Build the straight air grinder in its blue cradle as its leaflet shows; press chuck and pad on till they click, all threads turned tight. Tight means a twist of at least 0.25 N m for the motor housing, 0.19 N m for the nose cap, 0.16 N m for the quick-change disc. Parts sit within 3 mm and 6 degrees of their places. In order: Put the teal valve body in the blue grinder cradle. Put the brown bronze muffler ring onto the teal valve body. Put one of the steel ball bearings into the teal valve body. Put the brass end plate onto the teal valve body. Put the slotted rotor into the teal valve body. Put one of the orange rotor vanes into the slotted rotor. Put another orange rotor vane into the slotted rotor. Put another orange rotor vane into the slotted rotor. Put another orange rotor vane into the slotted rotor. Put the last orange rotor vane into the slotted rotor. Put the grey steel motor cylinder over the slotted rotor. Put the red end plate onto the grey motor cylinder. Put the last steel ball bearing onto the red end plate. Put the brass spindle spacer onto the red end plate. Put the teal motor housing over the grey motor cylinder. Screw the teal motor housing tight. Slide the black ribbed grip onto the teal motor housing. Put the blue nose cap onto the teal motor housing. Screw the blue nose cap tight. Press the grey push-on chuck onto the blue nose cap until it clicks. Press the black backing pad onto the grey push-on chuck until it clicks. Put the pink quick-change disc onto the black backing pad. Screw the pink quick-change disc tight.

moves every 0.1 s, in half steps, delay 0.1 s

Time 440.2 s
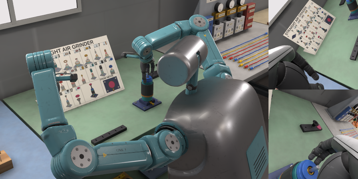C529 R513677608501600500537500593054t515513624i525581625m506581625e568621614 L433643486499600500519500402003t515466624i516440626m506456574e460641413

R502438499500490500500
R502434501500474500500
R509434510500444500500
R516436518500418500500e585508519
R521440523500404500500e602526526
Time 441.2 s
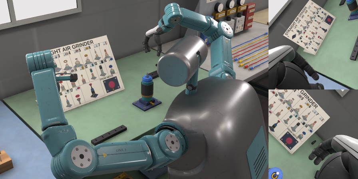C529 R521647616500600500421500562054t515512624i524581625m506581625e600636623 L433643486499600500519500402003t515466624i516440626m506456574e460641413

R524470526500400500500
R522478525500402500500
R516490518502416499500
R509502510502436499500
R503506503500464500500
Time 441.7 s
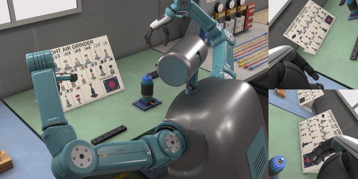C529 R526643622500600500401500488054t515512624i524581625m506581625e602642625 L433643486499600500519500402003t515466624i516440626m506456574e460641413

hold
hold
hold
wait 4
B500498501
B500491504
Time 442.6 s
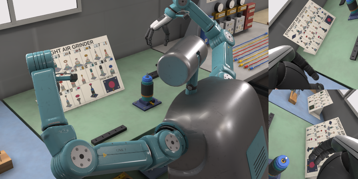C529 R526643622500600500402500482054t515512624i524581625m506581625e601643626 L433643486499600500519500402003t515466624i516440626m506456574e460641414

B500480508
B499470512
B499461515
B500452518
B500445521
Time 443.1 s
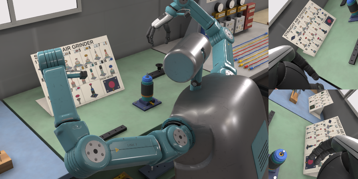C529 R529643631500600500402500478054t515512624i524581625m506581625e604643641 L442643492500600500523500403003t515466624i516440626m506456574e474641422

B500440524
B500437525
B500435526
B500434526
B500434526
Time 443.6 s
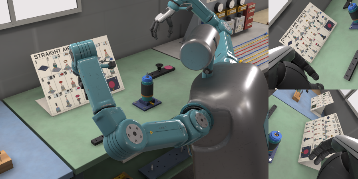C529 R534643655500600500405500469054t515512624i524581625m506581625e608643672 L461643508499600500532500405003t515466624i516440626m506456574e499641442

B500437525
B500441523
B500447521
B500454519
B499462515
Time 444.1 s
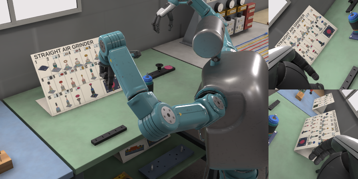C529 R537643678500600500408500461054t515512624i524581625m506581625e609643700 L477643525499600499540500408003t515466624i516440626m506456574e520641461

R499500496 B499471511
B500481508
B500491504
hold
hold
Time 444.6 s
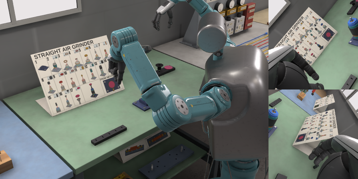C529 R537643686500600500409500458054t515512624i524581625m506581625e609643708 L482643531500600499543500410003t515466624i516440626m506456574e526641467

hold
hold
hold
hold
R480508502500510500500t500505500i499496500m500496500
R457520504500520500500t500506500i499490500m500491500
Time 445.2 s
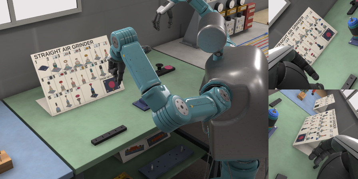C529 R537643685500600500409500459054t515512624i524581625m506581625e608643708 L482643530500600500543500410003t515466624i516440626m506456574e526641467

R429540508500528500500i500495500m500495500
R410556512500530500500t500504500i500495500m500495500
R398568513500530500500t500504500i500497500m500497500
R395570512501528502500t500504500m500497500e448504492
R397572511501528502500t501500500i500499500m500499500e445502489
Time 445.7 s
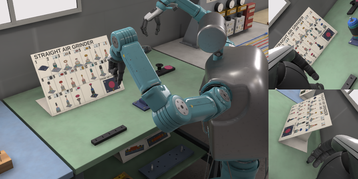C529 R516656688501600499402501482037t515520624i524572625m506572625e598644707 L482643530500600499543500410003t515466624i516440626m506456574e526641467

R397572511501528502500t501506499i500497499m500497499e440506486
R397576511501526502500t500502500i500499500m500499500e434510482
R398576513501526502500t500504500i500499500m500498500
R400574513502528501500t500507499i500497500m500496499
R400578513502528501500t500499500i500501500m500501500
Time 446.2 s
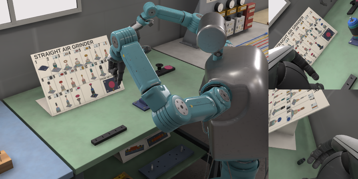C529 R489675691501600499400501507031t515524624i524570625m506569625e579646701 L482643530499600499543500410003t515466624i516440626m506456574e526641467

R401580510501528502500
R407580511501530502500
R426568509501528504500
R446556508503524503500e451516462
R472532504502514501500
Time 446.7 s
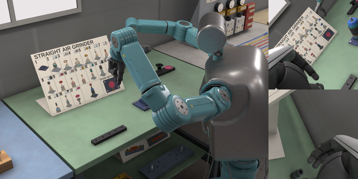C529 R467694693501600499405501531033t515523624i524571625m506571625e561653690 L482643530500600499543500410003t515466624i516440626m506456574e526641467

R490510501
hold
hold
hold
R503514503
R508530506
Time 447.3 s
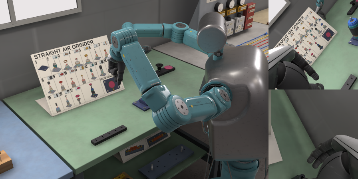C529 R464697693500600500406500535033t515523624i524571625m506571625e560653689 L482643530500600500543500410003t515466624i516440626m506456574e526641467

R506540507498502501500
R503538503
R500542500500500500500
R499544498
R500530500
